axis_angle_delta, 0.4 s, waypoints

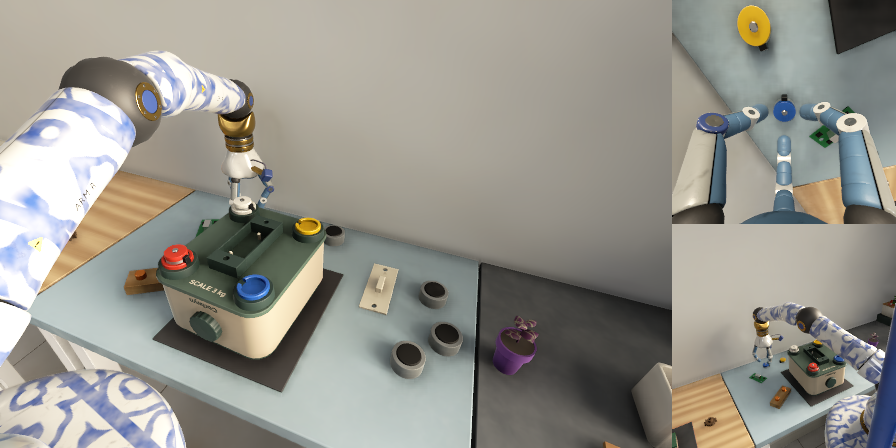R 641 258 51, 0 0 -100, -74 68 0, 42, tips 0 -29 147, 25 14 147, -25 15 146. Base. Camera 133 -267 495, 72 39 -57, 51 -86 5

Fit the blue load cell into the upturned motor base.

position: 0.0 0.1 -2.5; gripper: 4.2; thumb: 0.0 0.0 0.0; index: 0.0 0.0 0.0; middle: 0.0 0.0 0.0
